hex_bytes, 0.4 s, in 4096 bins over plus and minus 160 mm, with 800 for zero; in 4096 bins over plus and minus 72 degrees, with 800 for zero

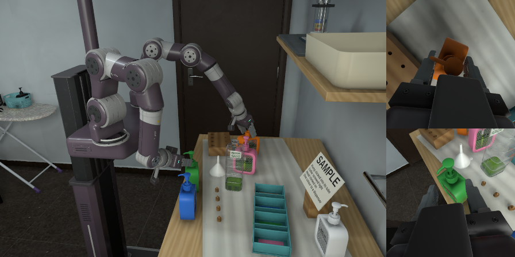R -59 575 1017, 46 50 73, 85 0 -53, 56. L 257 602 1328, 40 86 31, 62 0 -79, 56. Base. Camera 742, -1 40 92, 100 3 0

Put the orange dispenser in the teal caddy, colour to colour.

8008008008008008006737FF80180080B806805C3B800800800
